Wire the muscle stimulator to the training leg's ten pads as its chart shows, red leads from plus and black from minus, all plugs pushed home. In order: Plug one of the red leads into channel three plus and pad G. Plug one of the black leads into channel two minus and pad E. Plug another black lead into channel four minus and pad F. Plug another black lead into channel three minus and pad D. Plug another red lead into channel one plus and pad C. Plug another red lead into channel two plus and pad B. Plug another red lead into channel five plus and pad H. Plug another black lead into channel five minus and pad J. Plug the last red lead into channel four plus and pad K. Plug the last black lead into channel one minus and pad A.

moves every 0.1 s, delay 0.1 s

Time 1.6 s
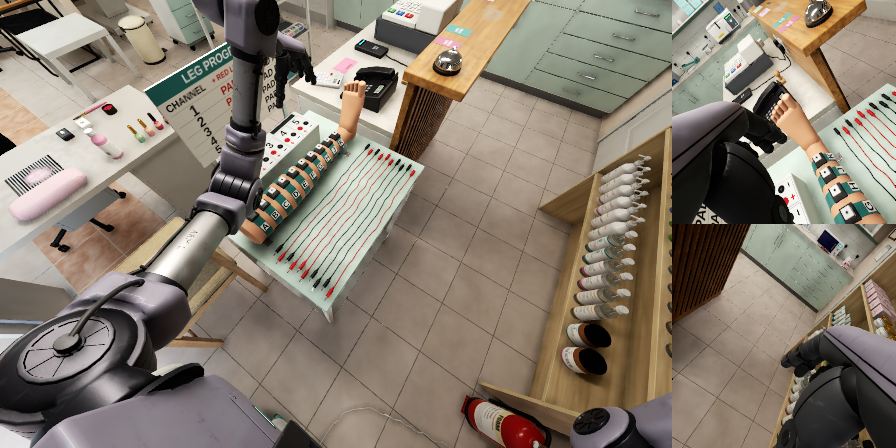C564 R649585257500600500559500581096t515488623i526605624m505606625r484606622l460602603e598602209 L477585382500600500441500419096t515512623i526395624m505394625r484394622l460398603e446602319 E535564

hold
R500497500 L500497500
R500490500e500490500 L500490500e500490500
R500482500e500482499 L500482500e500482500
R500478500e500478499 L500478500e500478500
R500481500e500480499 L500481500e499480500
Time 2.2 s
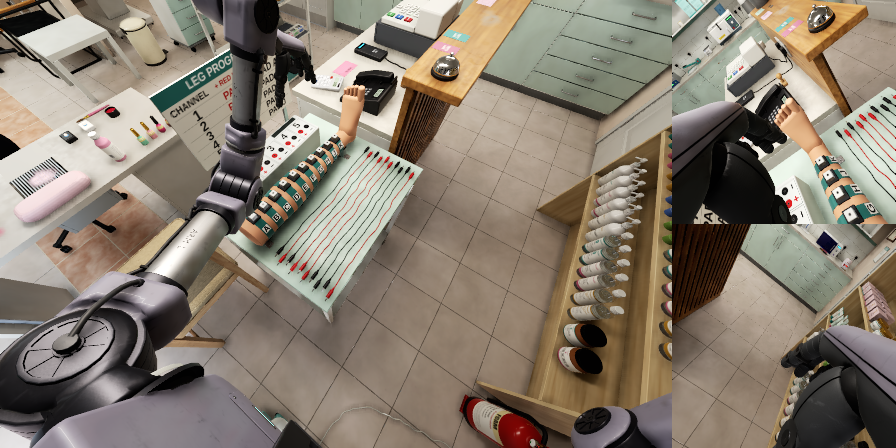C564 R649584261500600500557500582096t515488623i526605624m505606625r484606622l460602603e600602212 L475584383500600500443500418096t515512623i526395624m505394625r484394622l460398603e446602319 E535564

R500486500e500485499 L500486500e499485499
hold
hold
hold
hold
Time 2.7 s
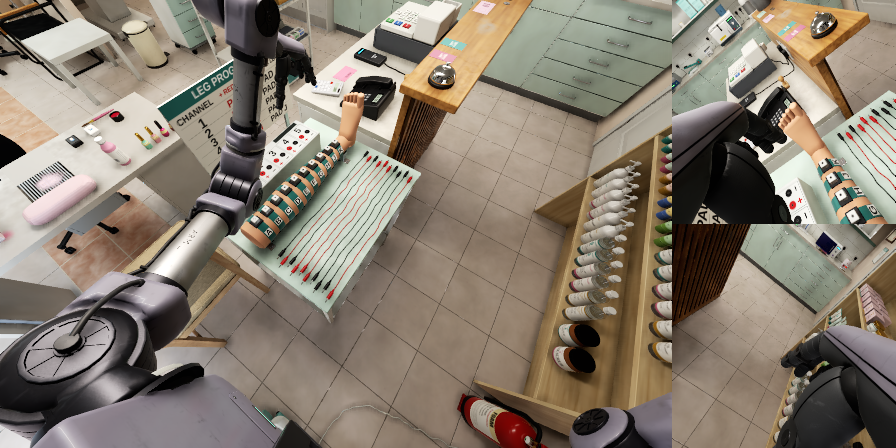C564 R649589264500600500557500582096t515488623i526605624m505606625r484606622l460602603e599606215 L475589386500600500442500418096t515512623i526395624m505394625r484394622l460398603e446606323 E535564

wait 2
Lm500510500r500504501
Lm500534493r502523499l503512505
Lm500555471r505557480l509542503
Li500501500m500549457r504559455l513562479
Lm500526462r502538450l509548455
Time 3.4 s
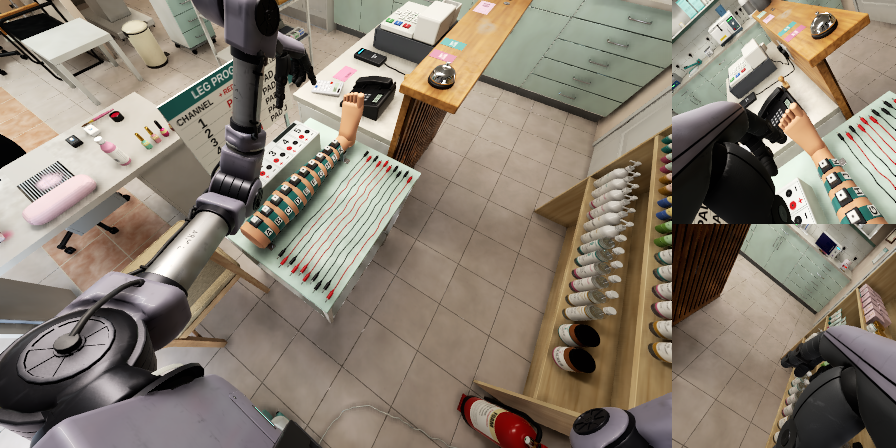C564 R649589264500600500557500582096t515488623i526605624m505606625r484606622l460602603e599606215 L475589386500600500442500418079t515512623i526395624m505441608r488438612l467428609e446606323 E535564

Ll503521456
Li500499500m500502493
Lm500501495r500500495l500500493
Lm500500496r500499496l500500497
Rm500490500r500497501
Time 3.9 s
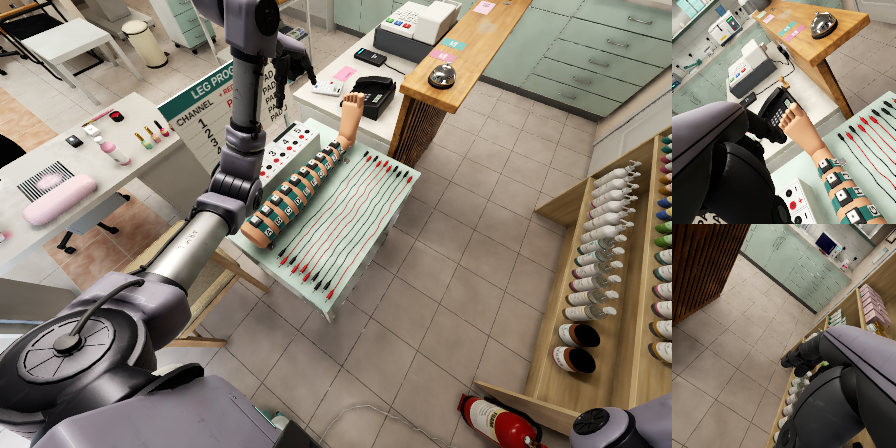C564 R649589264500600500557500582096t515488623i526605624m505606625r484606622l460602603e599606215 L475589386500600500442500418072t515512623i526395624m505457576r489461568l473463561e446606323 E535564

Rm500466493r502477499l503488505
Rm500445471r505443480l509458503
Ri500499500m500451457r504440455l513438479
Rm500473462r502462450l509452455
Rl503479456
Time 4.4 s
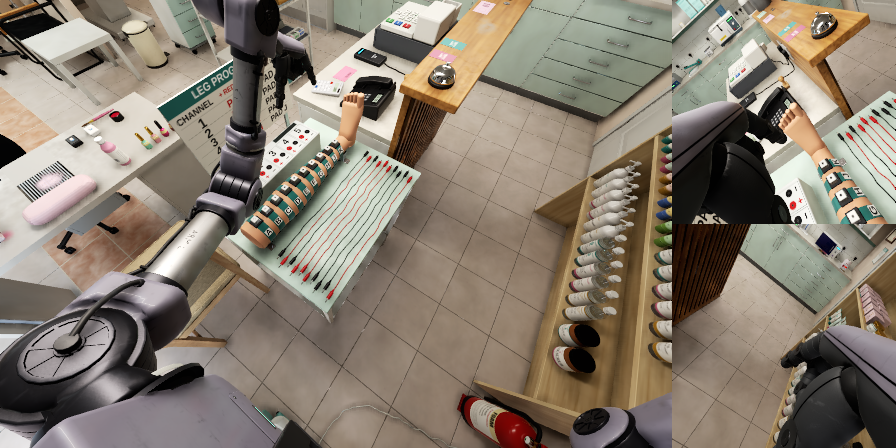C564 R649589264500600500557500582073t515488623i526604625m505547590r489543590l472546596e599606215 L475589386500600500442500418072t515512623i526395625m505456575r489460566l473463559e446606323 E535564

Ri500501500m500498493
Rm500500495r500500495l500500493
Rm500500496r500501496l500500497 B500499501
B500495506
Rm500500499 B501488514
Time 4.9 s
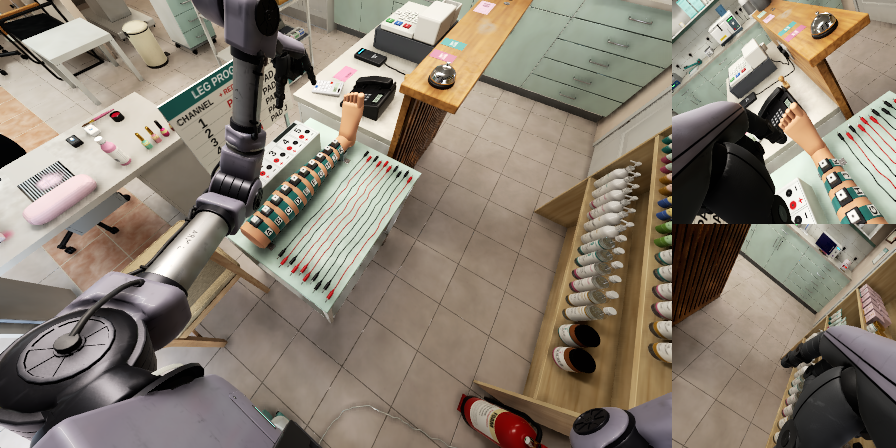C564 R649589264500600500557500582072t515488623i526605624m505543575r489540567l473537560e599606215 L475589387500600500442500418072t515512623i526395625m505456575r489460566l473463559e446606323 E535564

B502479524
B503471534
B503464542
B504457550
B505450558
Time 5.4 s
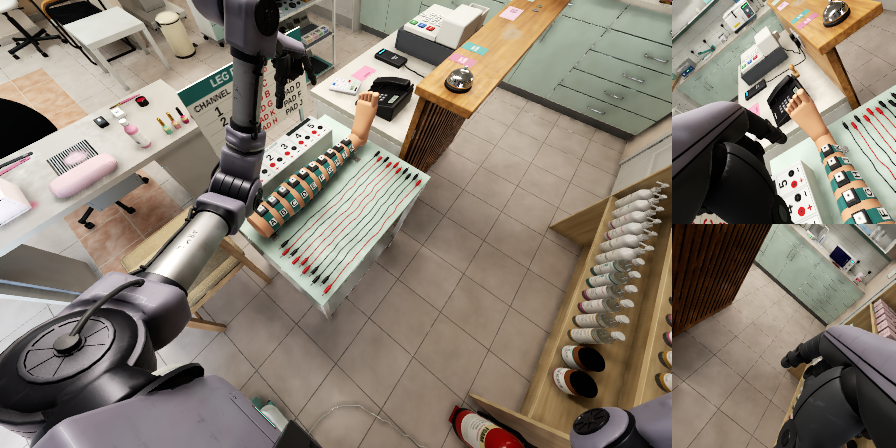C564 R651585263500600500556500583072t515488623i526605625m505543575r489540566l473537559e600602212 L475585383500600500444500417072t515512623i526395625m505456575r489460566l473463559e447602320 E535564

B506445564
B507439570
B508435575
B508433578
B509431581
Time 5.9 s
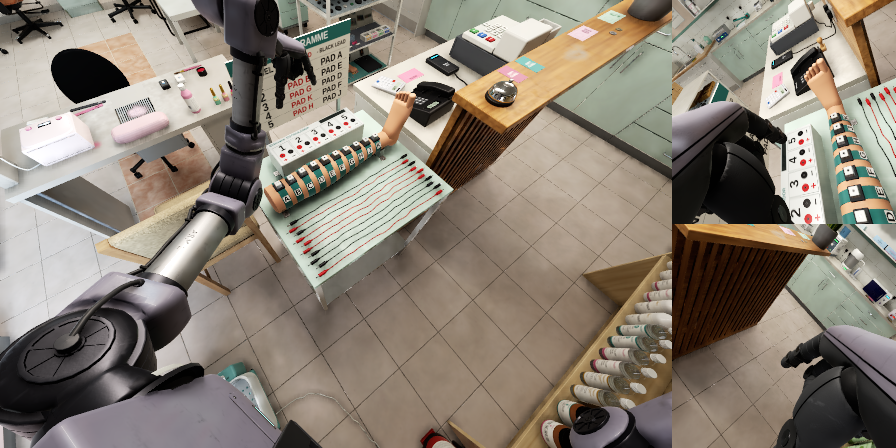C564 R650587264500600500555500584072t515488623i526605625m505543575r489540566l473537559e599603212 L473587381500600500445500417072t515512623i526395625m505456575r489460566l473463559e445604320 E535564

B509428584
B509428583
B510428584
B510430582
L500499501 B509432580
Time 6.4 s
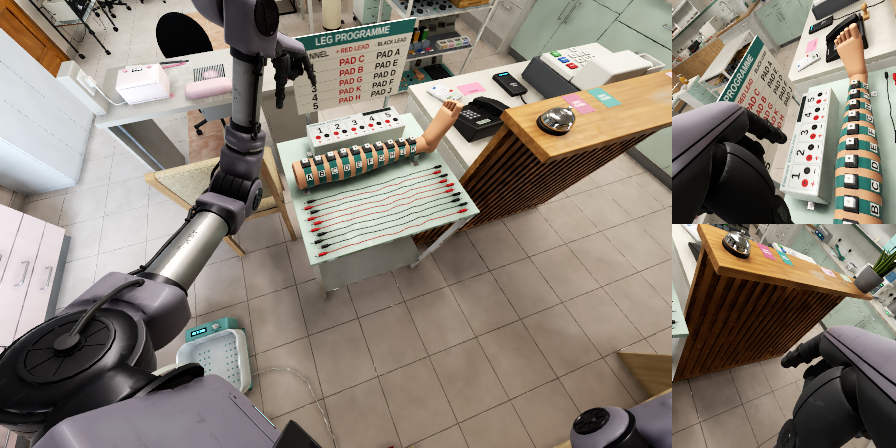C563 R651585267500600500554500584072t515488623i526605625m505543575r489540566l473537559e601602214 L473585382500600500446500416072t515512623i526395625m505456575r489460566l473463559e445602320 E535564

B508434577
B507439571
B506444566
B505449560
B505456552
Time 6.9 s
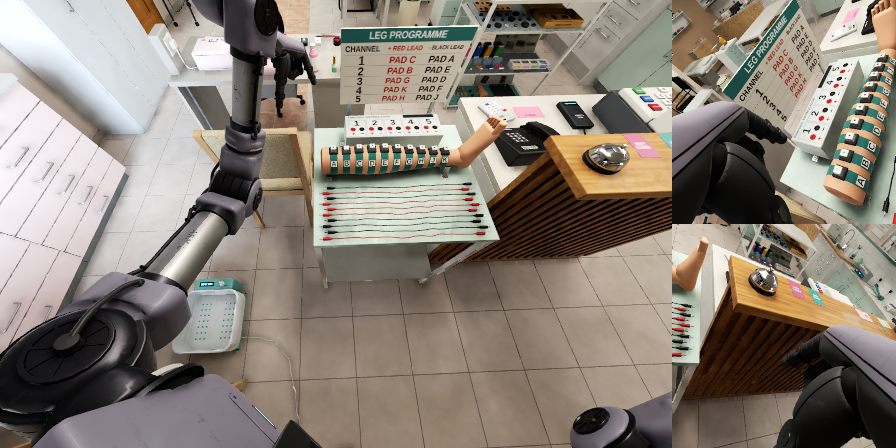C564 R649587264500600500556500583072t515488623i526605625m505543575r489540566l473537559e598604212 L473587382500600500444500417072t515512623i526395625m505456575r489460566l473463559e444604320 E535564

B504463543
B503469536
R500500500 B502476528
B501484519
B500492509
